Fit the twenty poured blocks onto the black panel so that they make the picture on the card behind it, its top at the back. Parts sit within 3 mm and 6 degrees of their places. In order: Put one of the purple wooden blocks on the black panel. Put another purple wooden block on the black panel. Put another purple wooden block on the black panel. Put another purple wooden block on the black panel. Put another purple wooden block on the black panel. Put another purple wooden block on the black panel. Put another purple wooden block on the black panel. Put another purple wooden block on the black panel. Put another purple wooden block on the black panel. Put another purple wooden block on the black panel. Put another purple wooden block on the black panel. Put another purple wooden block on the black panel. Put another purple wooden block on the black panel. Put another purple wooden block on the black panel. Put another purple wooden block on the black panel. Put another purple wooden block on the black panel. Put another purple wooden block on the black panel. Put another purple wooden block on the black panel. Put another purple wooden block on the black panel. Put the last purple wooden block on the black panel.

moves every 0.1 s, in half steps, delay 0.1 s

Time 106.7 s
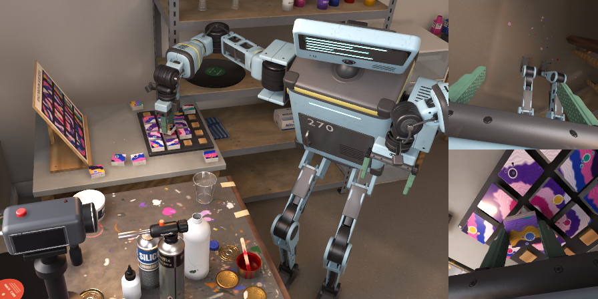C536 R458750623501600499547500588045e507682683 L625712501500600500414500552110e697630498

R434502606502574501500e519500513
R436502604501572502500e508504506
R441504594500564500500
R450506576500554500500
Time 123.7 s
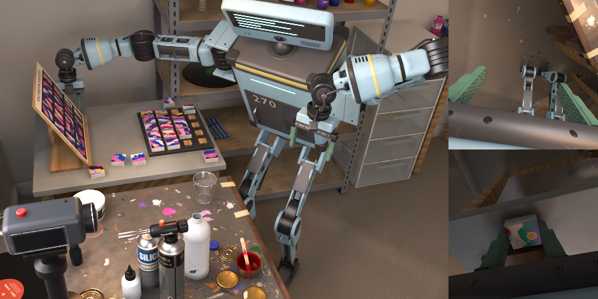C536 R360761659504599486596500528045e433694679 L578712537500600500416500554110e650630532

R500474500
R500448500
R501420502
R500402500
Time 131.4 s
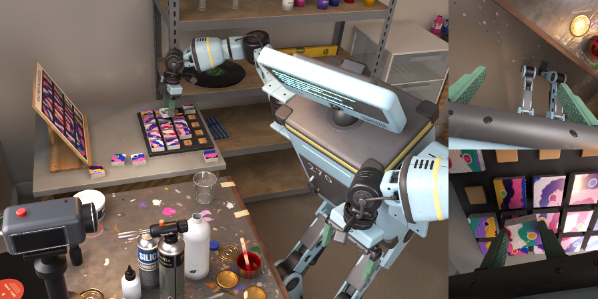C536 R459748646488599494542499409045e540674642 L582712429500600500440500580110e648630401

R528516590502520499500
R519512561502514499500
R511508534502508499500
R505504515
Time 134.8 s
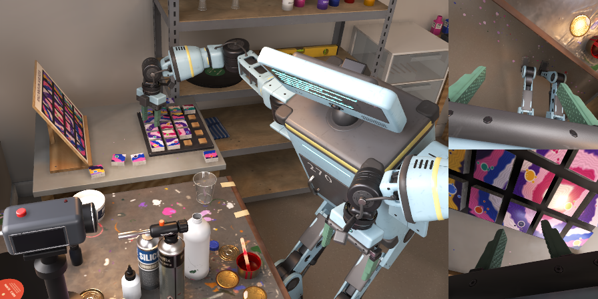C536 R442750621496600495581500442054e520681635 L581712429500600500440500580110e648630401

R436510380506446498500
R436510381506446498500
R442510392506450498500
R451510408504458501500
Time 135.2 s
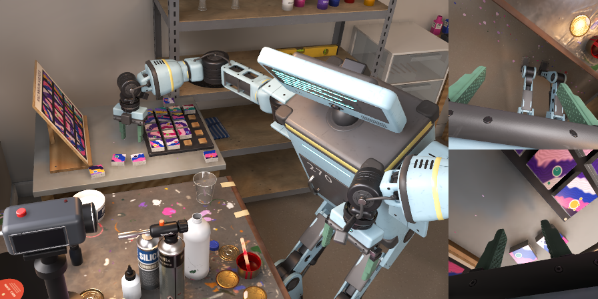C536 R427752592500600498599499484054e498690617 L581712429500600500440500580110e648630401

R468508437502472501500
R483504465502486501500
R492502488500494500500
R497502497500498500500
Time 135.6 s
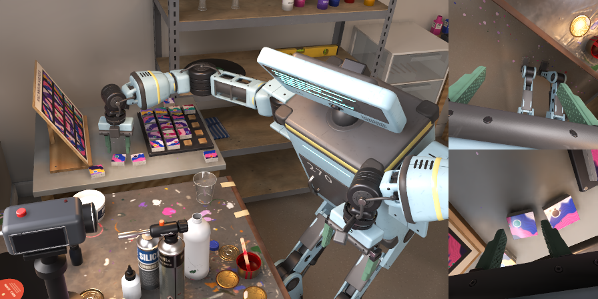C536 R421753580500600500600500502054e492692611 L581712429500600500440500580110e648630401

hold
hold
R500516500
R499530498500502500500
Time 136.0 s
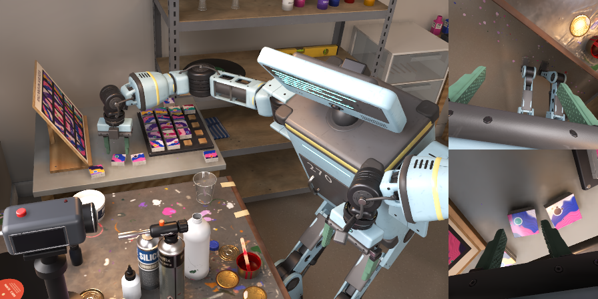C536 R420753580500600500600500503054e492693610 L581712429500600500440500580110e648630401

R501536498
R499532498500500500479
R500520500e499498498
hold
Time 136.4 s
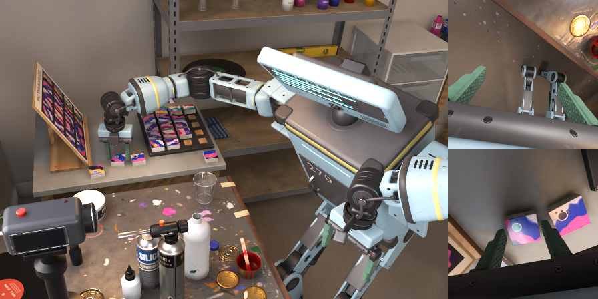C536 R421760580500600500600500502049e491694609 L581712429500600500440500580110e648630401

hold
R501498502
R500478500
R502456501
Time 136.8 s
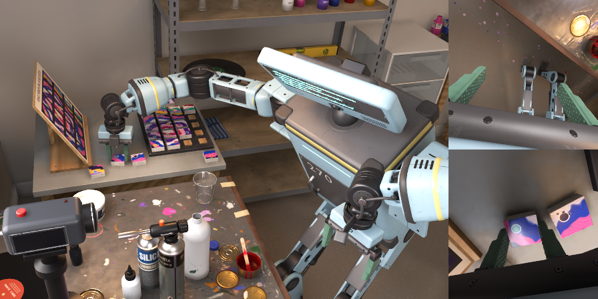C536 R421761580500600500600500502045e491694609 L581712429500600500440500580110e648630401

R519454507500488500500
R539468517500472500500
R568482531500450500500
R594490540500432500500
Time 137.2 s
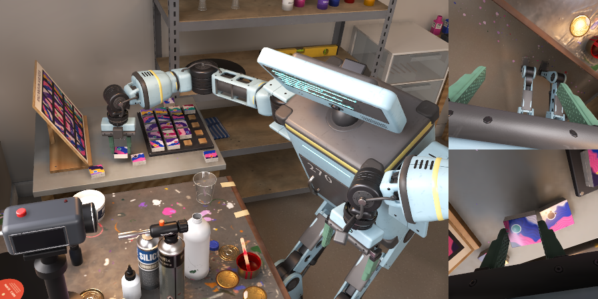C536 R426752582500600500599500517045e498689618 L581712429500600500440500580110e648630401

R608492546499424498500
R610492546499422498500
R608494546499422498500e594466561
R608498546501422498500
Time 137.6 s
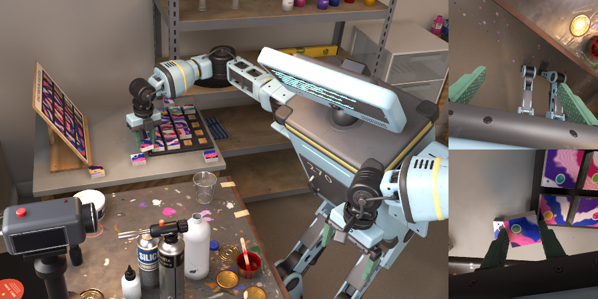C536 R449750592499600500574500567045e518681633 L581712429500600500440500580110e648630401

R608500546499422498500
R609502548499422498500
R608502546499422498500e607466528
R606504545501424498500e605476520
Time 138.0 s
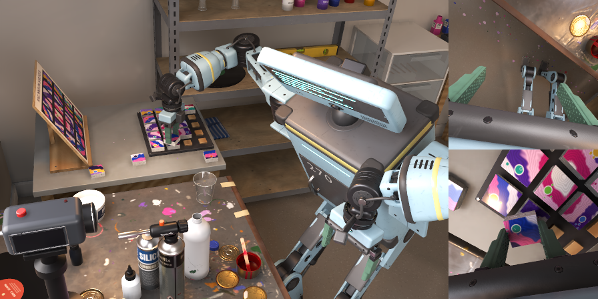C536 R472750602500600500526500597045e540673641 L581712429500600500440500580110e648630401

R594506540502432499500e598482514
R580506534500442500500
R555504523499458498500
R531502513499476498500
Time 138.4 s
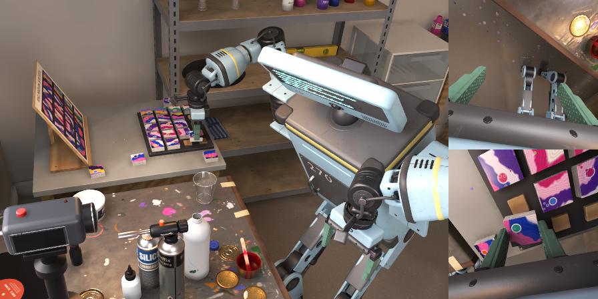C536 R490751610499600500482500598045e555670643 L581712429500600500440500580110e648630401

R512502507
R502502501502498499500
R500500500
R500500500500500500500
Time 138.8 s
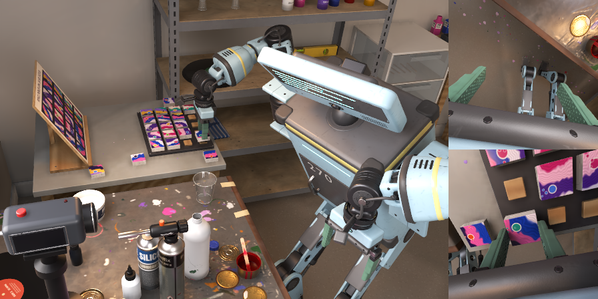C536 R494752612500600500472500596045e559669643 L581712429500600500440500580110e647630401

hold
hold
R501506502
R503512503
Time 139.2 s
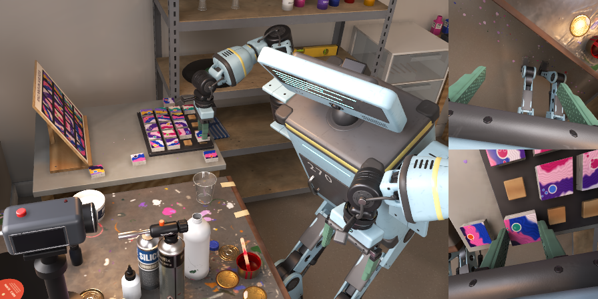C536 R494752612500600500472500596045e559669643 L581712429500600500440500580110e648630401

R503516503
R502516501
R500518500
R500516500
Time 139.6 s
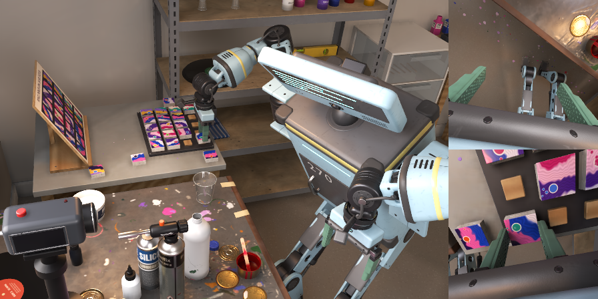C536 R495755612500600500472500596045e559669643 L581712429500600500440500580110e648630401

R500510500
R500504500
hold
hold
R500500500
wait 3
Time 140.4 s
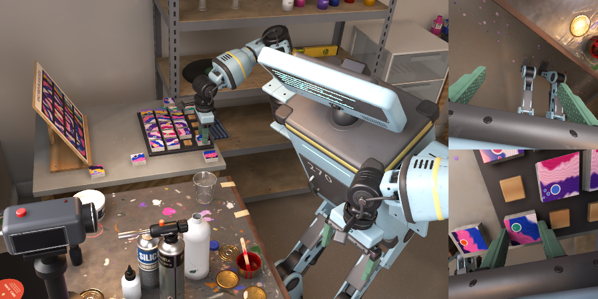C536 R495757612500600500472500596045e558669643 L581712429500600500440500580110e648630401

R500500500500500500515
hold
hold
hold
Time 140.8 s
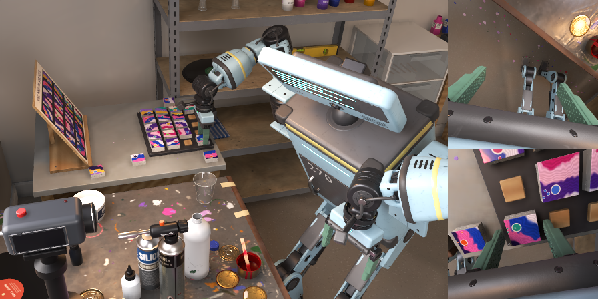C536 R495757612500600500472500596060e558669643 L581712429500600500440500580110e648630401

R500494500
R500480500
R502472493501500498500
R507478481
R513490460502500493500
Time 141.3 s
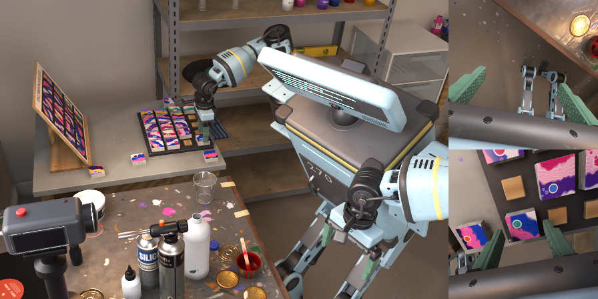C536 R495753612501600500472500596060e559668643 L581712429500600500440500580110e647630401

R520496437503500489500e462504499
R524500421502500487500e447510497
R523506426502500487500e443512497
R521510439503500489500e446512496
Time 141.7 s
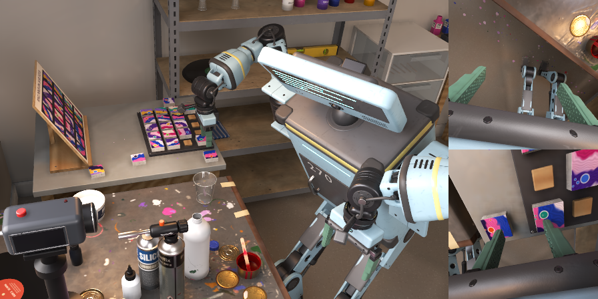C536 R499752598509600502472500596060e549669642 L581712429500600500440500580110e647630401

R513508460502500493500
R506504479
R502502493499500498500
hold
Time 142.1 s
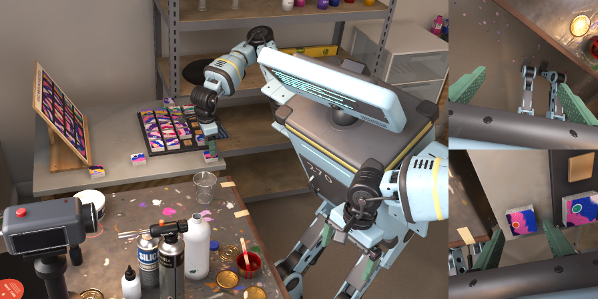C536 R502753590513599504472500596060e544670642 L581712429500600500440500580110e648630401

hold
R502514501
R502528501
R501536502
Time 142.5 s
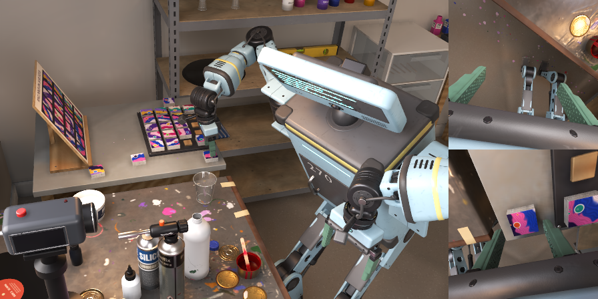C536 R502754590514599504472500596060e543670642 L581712429500600500440500580110e648630401

R501534502500500500473
R500520500
hold
hold
